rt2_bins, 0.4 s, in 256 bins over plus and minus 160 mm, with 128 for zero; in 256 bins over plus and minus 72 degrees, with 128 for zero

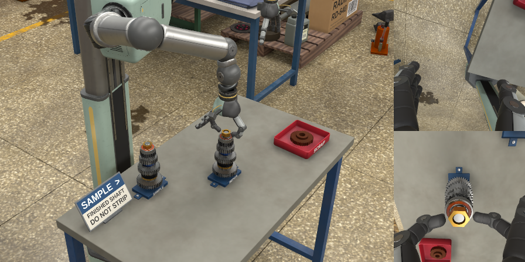R 526 -223 1004, -1 0 -100, -99 13 1, 41, tips 0 -30 128, 23 100 132, 0 28 130, -23 102 129. L 452 403 1106, -1 0 -100, 0 -100 0, 126, tips 0 76 145, 23 -74 147, 0 -74 147, -23 -74 147. Base. Camera 1087 -1655 2048, -35 75 -56, 91 43 0

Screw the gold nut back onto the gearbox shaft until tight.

0 129 127 128 129 127 210 172 128 128 128 128 129 127 128 128 128 128 128 128 128 128 128 128 128 128 0 128 128 128 128 128 128 128 128 128 128 128 128 128 128 128
